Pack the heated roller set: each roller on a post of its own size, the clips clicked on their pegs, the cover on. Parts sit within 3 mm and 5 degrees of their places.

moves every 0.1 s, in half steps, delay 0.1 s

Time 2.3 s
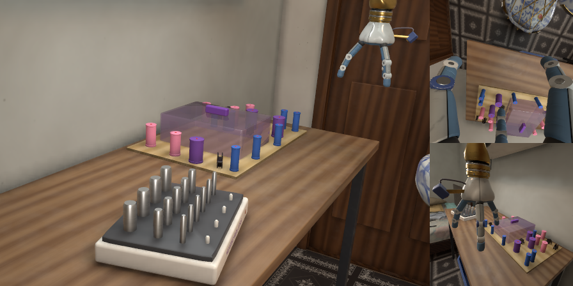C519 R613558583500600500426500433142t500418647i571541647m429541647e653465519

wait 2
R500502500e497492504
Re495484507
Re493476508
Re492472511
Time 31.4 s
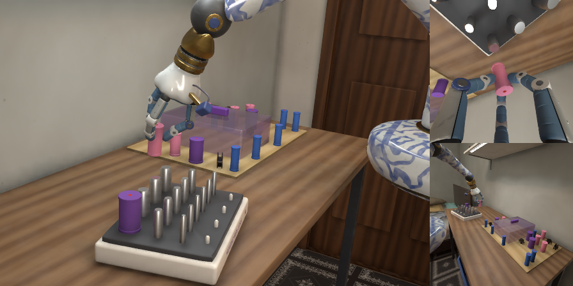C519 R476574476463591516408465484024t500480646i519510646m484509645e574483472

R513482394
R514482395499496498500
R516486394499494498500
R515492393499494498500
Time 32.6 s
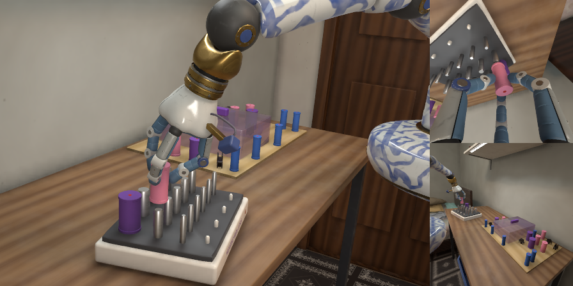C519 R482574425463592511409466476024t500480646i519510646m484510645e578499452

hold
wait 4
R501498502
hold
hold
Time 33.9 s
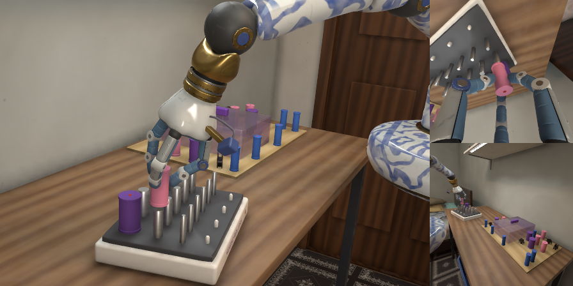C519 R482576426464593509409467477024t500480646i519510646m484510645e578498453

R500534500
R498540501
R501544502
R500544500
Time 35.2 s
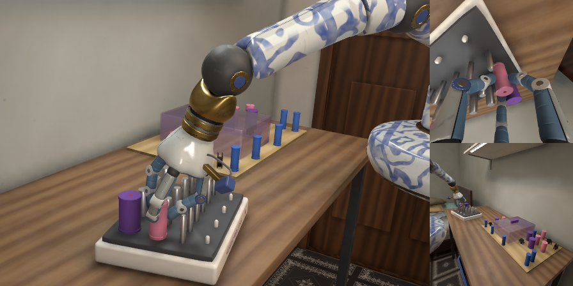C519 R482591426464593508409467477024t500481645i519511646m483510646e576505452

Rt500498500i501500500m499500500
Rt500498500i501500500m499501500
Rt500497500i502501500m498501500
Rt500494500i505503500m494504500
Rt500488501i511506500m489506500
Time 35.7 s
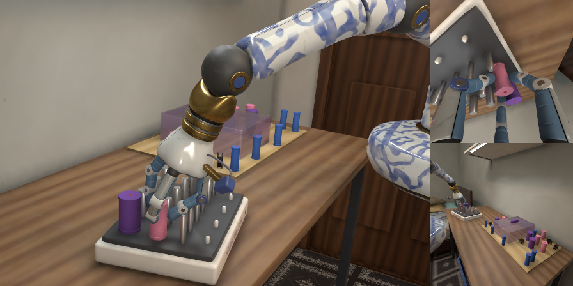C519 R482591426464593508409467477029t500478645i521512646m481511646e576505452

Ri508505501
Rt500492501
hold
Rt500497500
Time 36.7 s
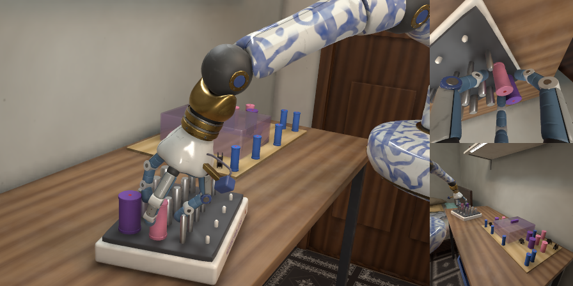C519 R482590426464593508409467477053t500465647i530517647m470517646e576505452

R501472502t500498500
R500454504496504500500t500499500
R501442513491508500500t500501500
R503442537490510499500
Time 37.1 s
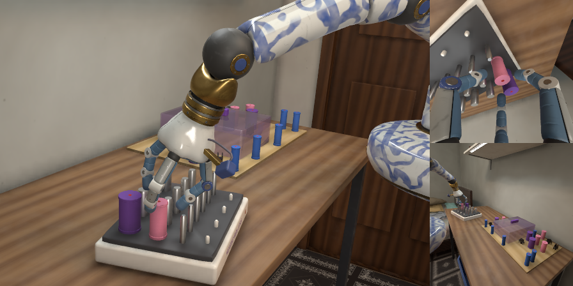C519 R482584427464593507408466479054t500463647i530517647m470517646e577501453

R506450563490510499500e514434529
R509466589489512497500e514432538
R512482606489512497500
R511498613490512499500
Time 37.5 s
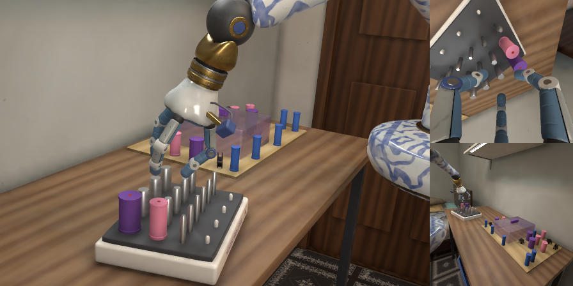C519 R484575438465594503407465488053t500465647i530517647m470517646e579488459

R512508615490510499500
R513512612491510496500
R512514615491510496500
R511514613491510496500
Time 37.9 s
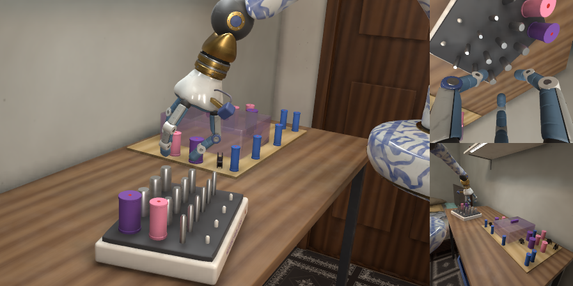C519 R487576464466594498406466499053t500465647i530517647m470517646e579477471

R511514613490512499500
R512514615492512498500
R512514615491510496500
R512516615491510496500
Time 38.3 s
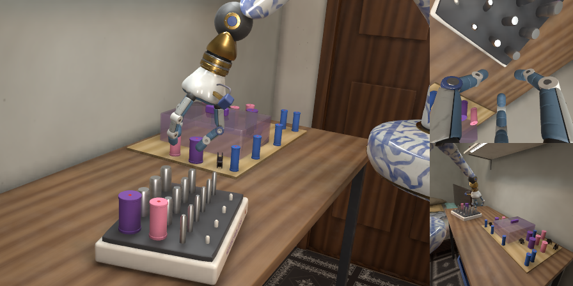C519 R489579488467594495406467508053t500465647i530517647m470517646e577473486

R512514615489512497500
R513514612489512497500
R511516613489510497500
R511520613492510498500
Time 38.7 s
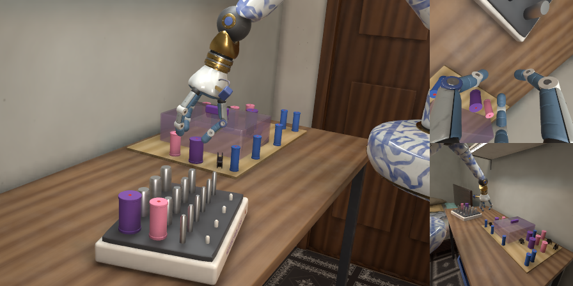C519 R492582511468594490406470518053t500465647i530517647m470517646e575472503

R512520610492510498500e492518567
R512522603491510496500e491522560
R512524590491510496500
R507522569492510498500
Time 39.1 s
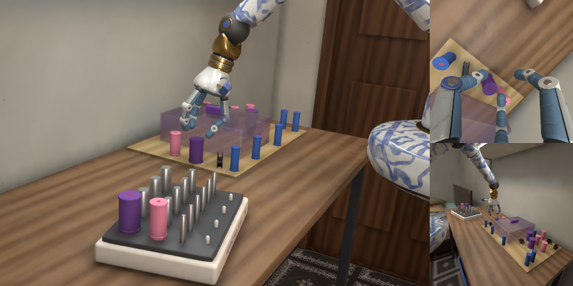C519 R495587533470594486407474527053t500465647i530517647m470517646e573475517

R505516545495506498500
R503510521
R501502506500502500500
hold
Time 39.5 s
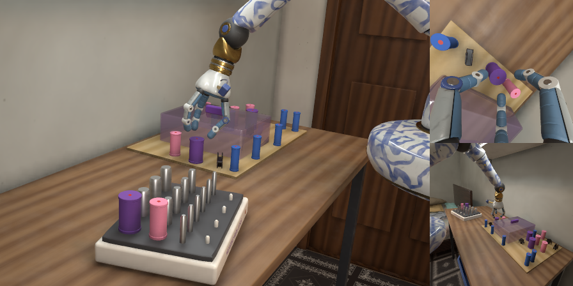C519 R496590541470594484408476531053t500465647i530517647m470517646e572479525

hold
hold
R498526501t500506500i495497500m503498501
R498550501
R498554501t500506500m504498501
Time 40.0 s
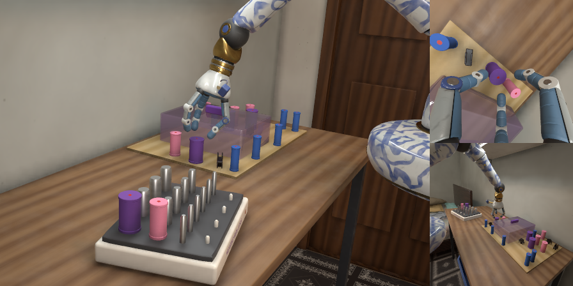C519 R496591541470594484408476532052t500466647i529517647m471517646e572480525

R499538498t500506500i495497500m505497500
R499520498t500506500i495497500m505497500
R500508500t500506500i495497500m505497500
Rt500501500i499499500m505497500
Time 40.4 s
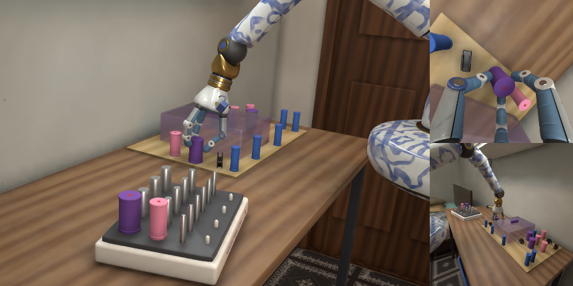C519 R495600541470594484408476532038t500474647i523514647m476514647e569485527

Rt500502499i497498499m502499499
Rt500507497i492495496m507496496
Rt500510496i488493495m510494495
hold
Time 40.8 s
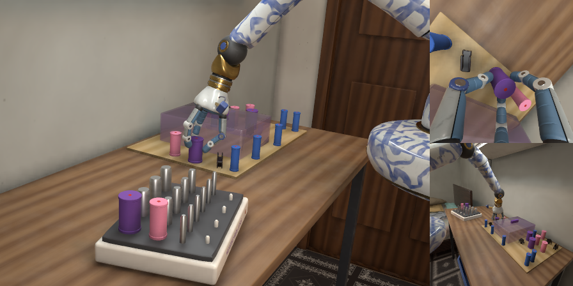C519 R495600541470594484408476532035t500475647i522513647m478513647e569485527

hold
R499488494
R497474483
R493458463
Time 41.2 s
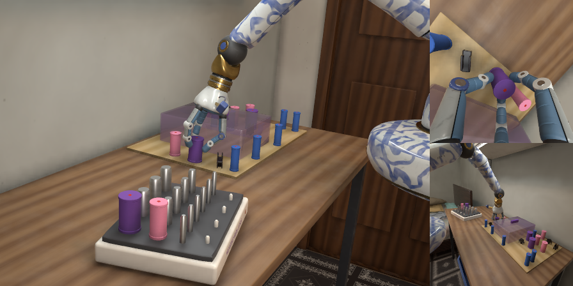C519 R495600541470594484408476532033t500476647i521512646m478513646e569485527

R488448442
R484444422
R480450408501498497500
R479456402
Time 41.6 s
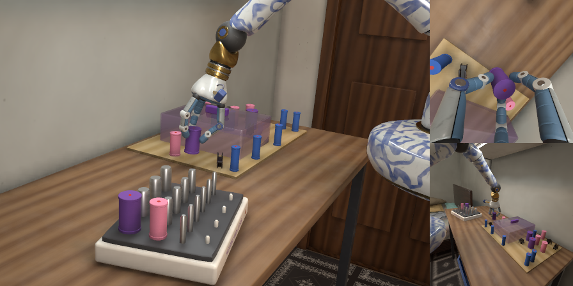C519 R493590530470594484408476532033t500476647i521512646m478513646e571478518

R477462398
R479466397
R478468395
R478470395502500499500e502504430
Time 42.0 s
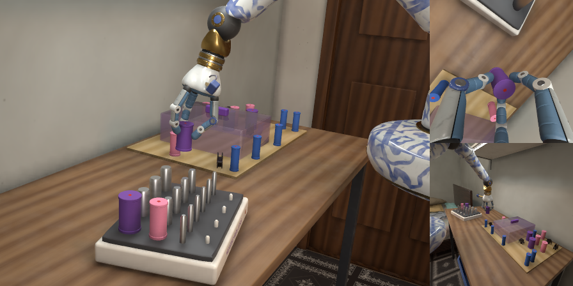C519 R488582509471595485408477531033t500476647i521512646m478513646e572475505

R477470394e502508430
R478472393501500497500
R478470395
R479472397
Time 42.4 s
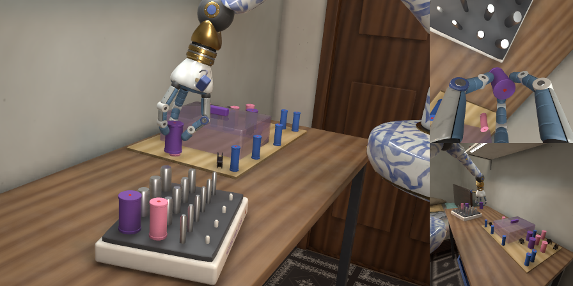C519 R483576487472595486408478531033t500476647i521512646m478513646e572477492

R478476395
R478482393500500500500
R477490394
R479502402500500500500
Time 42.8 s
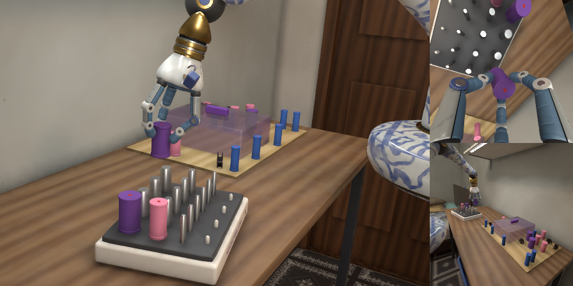C519 R478571465473595486407479531033t500476647i521512646m478513646e571482481

R481512414500500500500
R487518436
R491518459
R496510481t500509497m510493496
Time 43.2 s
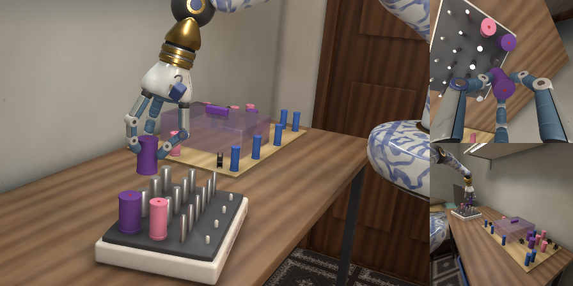C519 R474573447474596487407479531033t500476647i521512646m478513646e568492473

hold
hold
hold
hold
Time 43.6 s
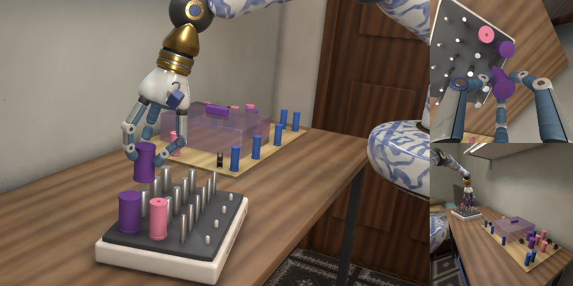C519 R474574445474595486407479531033t500476647i521512646m478512646e568494472

R500510496
R501520493
R500524496
R499526498
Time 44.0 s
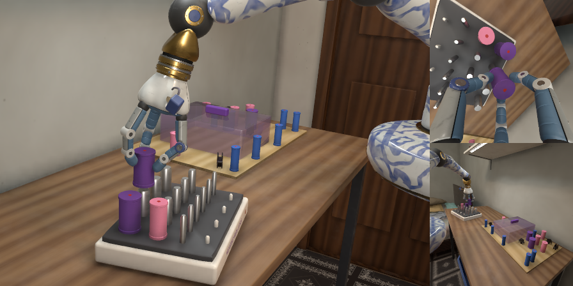C519 R474577444474595486407479531033t500476647i521512646m478512646e567495471

R500532500
R500540500
R500544500
R500544500i491493496m510495496
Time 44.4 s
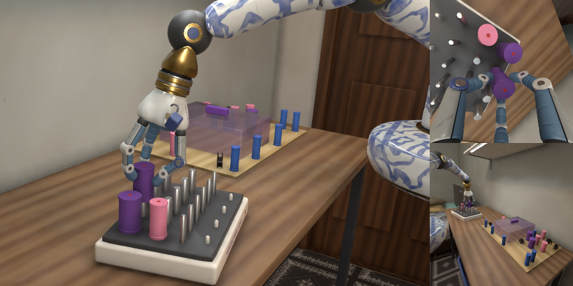C519 R474584444474595486407479531033t500476647i521513646m478512646e566498471

R500534500
R501524502
R501512502
R500504500
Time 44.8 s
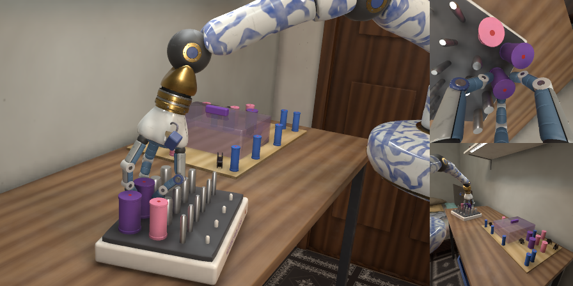C519 R474591444474595486407479531033t500476647i521512646m478513646e565502470

hold
Rt500510496i488493495m511492495
R500502500502500499500t500508497i491494496m509494496
R500500500t500503499i497498499m503498499
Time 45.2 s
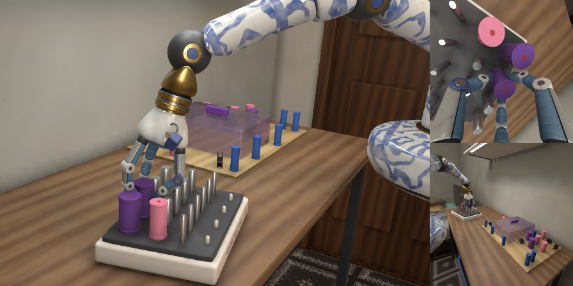C519 R474591444474595486407479531033t500477647i521512646m478513646e565502470

Rt500499500i501500500m500501500
R500498500t500498500m499501500
Rt500498500i502501500m498501500
R500496500t500497500i502501500m498501500
R500494500t500494500i504502500m496502500
R501484502t500495500
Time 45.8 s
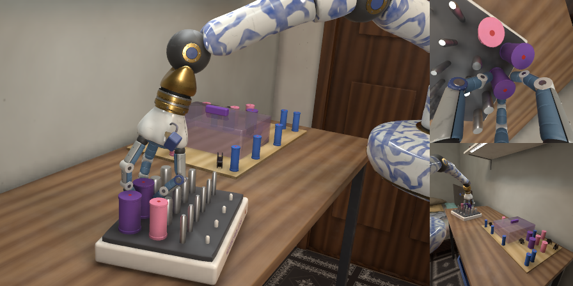C519 R474591444474596487407479531038t500474647i523514647m476514647e565502470

R501472502500498500500m498501500
R501454502505488502500
R500442504513478502500
R501432518516472505500
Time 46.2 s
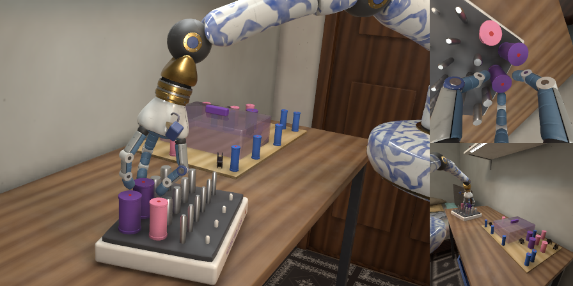C519 R474585444474596487406478528046t500469647i527515647m473516647e566499471

R504434539516470505500e517458506
R505450570515472503500
R505474594517472502500
R505494607517472502500
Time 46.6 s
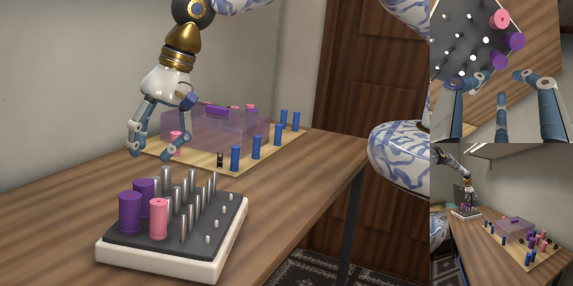C519 R474573452473596492404473505046t500469647i527515647m473516647e569491473

R506506609517472502500
R506514609516472500500
R505518607516472500500
R506518609518470499500
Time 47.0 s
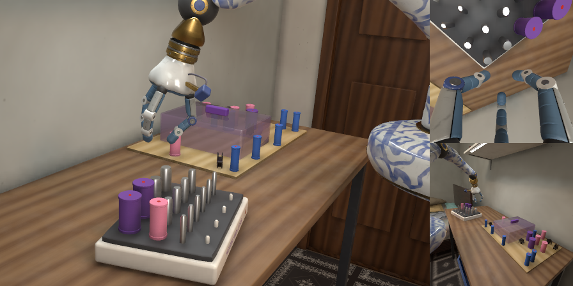C519 R476573475473596498406473482046t500469647i527515647m473516647e569484482

R508518608518470499500
R507518606518472499500
R508518608518472499500
R507518606518472499500
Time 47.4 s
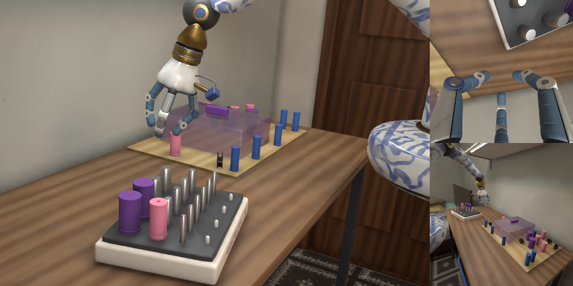C519 R477577497473596504412476459046t500469647i527515647m473516647e569482492

R506518609518472499500
R508520608517472497500
R507520606517472497500
R507522606517472497500
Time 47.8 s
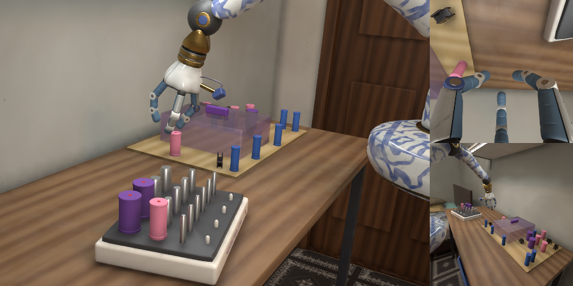C519 R479581520472596509423483439046t500469647i527515647m473516647e567482502

R506524604517472497500
R507526597517472497500
R504526585517474497500
R504522564514478497500
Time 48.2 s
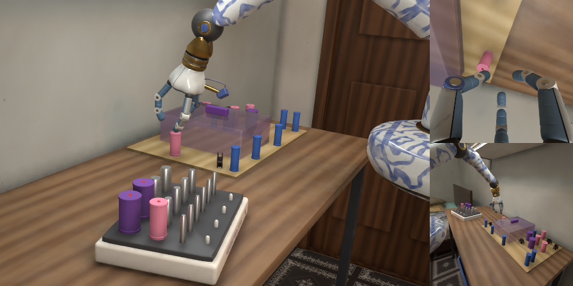C519 R480586541472595514437493423046t500469647i527515647m473516647e566485514

R503516542510484497500
R503508521506492499500
hold
hold
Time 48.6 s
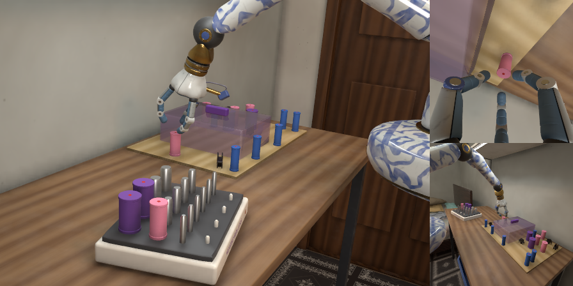C519 R481590551472594518447500415046t500469647i527515647m473516647e565487519

hold
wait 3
R499500498
hold
hold
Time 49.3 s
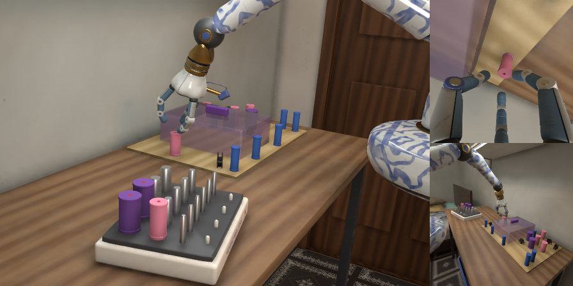C519 R481590551471594518447500415046t500469647i527515647m473516647e565487518

hold
R499524498t500506500i495497500m504497500e492514493
R500548496
R498552497m504497500
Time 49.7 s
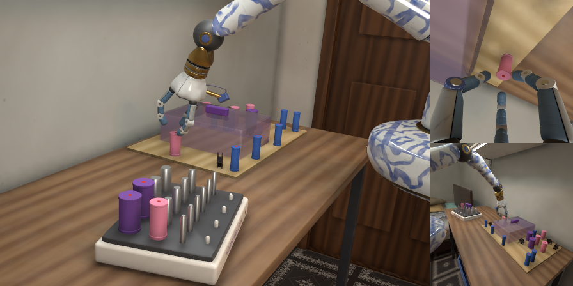C519 R481593551472594518447500415042t500471647i525514647m475515647e564488518

R501538502t500506500i495497500m505497500
R501520502t500505500i495497500m505497500
Rt500505500i495497500m505497500
Rt500506500i495497500m505497500
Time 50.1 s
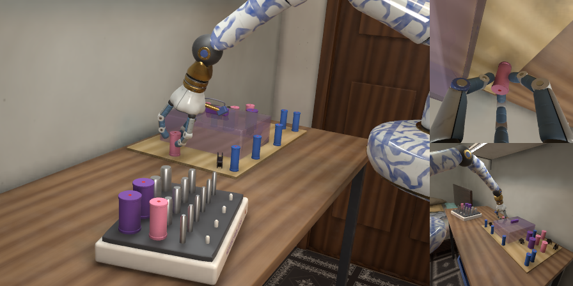C519 R481600551472594518447500415029t500478647i520511647m480511647e562493518

Rt500500499i500500499m505497500
Rt500505498i494496497m505497497
Rt500508496i489493494m510494494
Ri488493495m509495495
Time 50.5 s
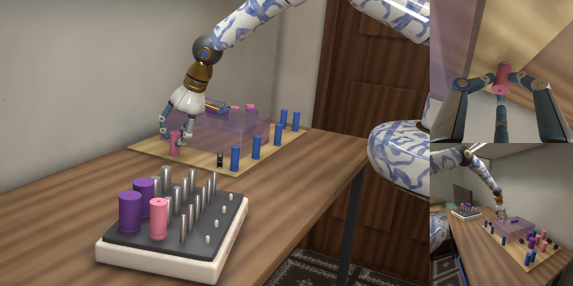C519 R481600551472594518447500415027t500479647i519511647m482510647e562493518

Rt500508497
R502498499m508496497
R501488493
R500476484i490493495
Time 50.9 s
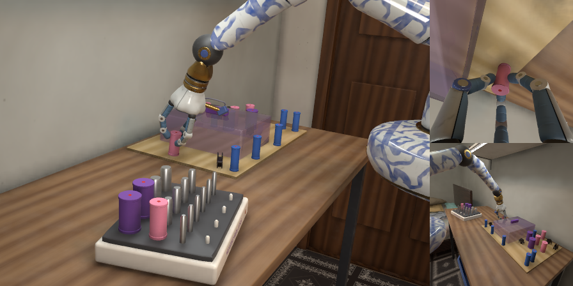C519 R481600551472594518447500415024t500480647i518511647m483509646e562493518

R502458462
R504448438
R505446415
R504452401499500498500t500510496i488492494m510495495
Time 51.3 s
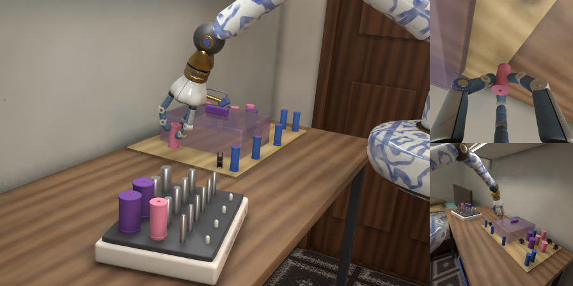C519 R481592543471594518447500415024t500480647i518511647m483509646e564487513

R505460394t500511495i486491492m512494494
R504466390
R506470389499500498500t500509496i488491494m510495496
R504472390t500507497i490493495m508497497
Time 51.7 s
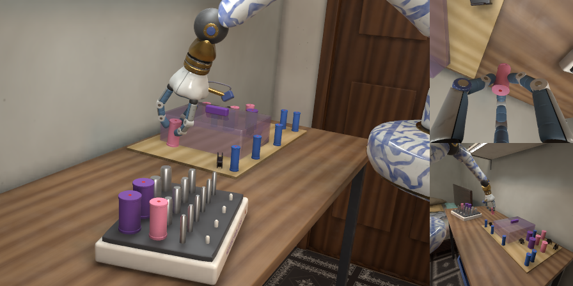C519 R482583519472594518447501415024t500480646i518511647m483509646e568481500

R504474390498500497500
R504474390e515498441
R506474389e515500441
R505474387e515502446
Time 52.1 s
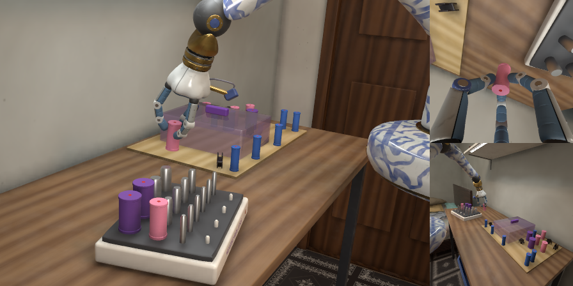C519 R483578499473595518447501415024t500480646i518511647m483510646e571479488

R504474390e513506449
R504474390497500499500e511512450
R505476387e507516452
R505480387499500498500
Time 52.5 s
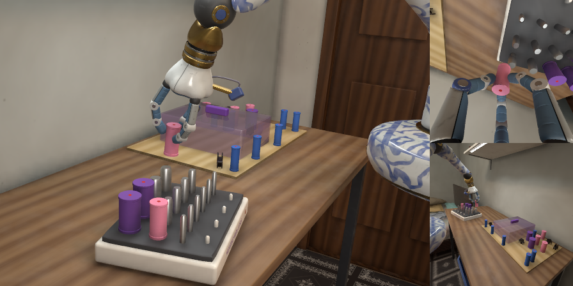C519 R484572473474595517447500415024t500480646i518511647m483510646e574480477

R505486387
R506494389
R506504396
R504514410497498499500
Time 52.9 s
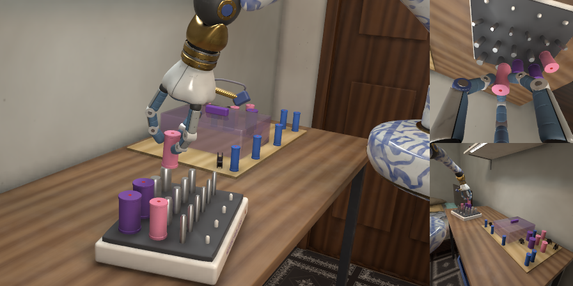C519 R485570449475595517446501416024t500480646i518511647m483510646e575486467

R502520435
R501518458
R502510478500500500500
R501504493
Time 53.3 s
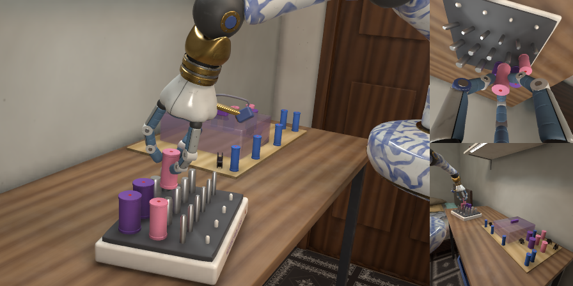C519 R485573437475595516447501415024t500480646i518511647m483510646e573495461

hold
hold
hold
R497510502496500497500i489492494m507496497
R495520503494500494500
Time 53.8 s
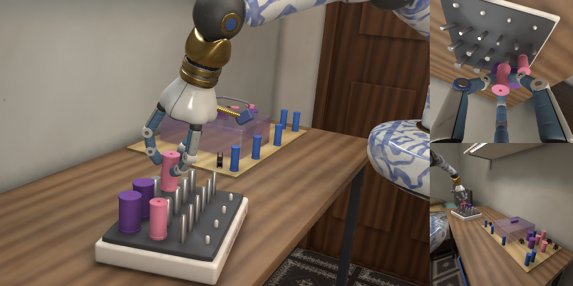C519 R485574436475595516447501415024t500480646i518511647m483510646e573496460

R495526503495500496500
R500528500
R502532499
R500538500
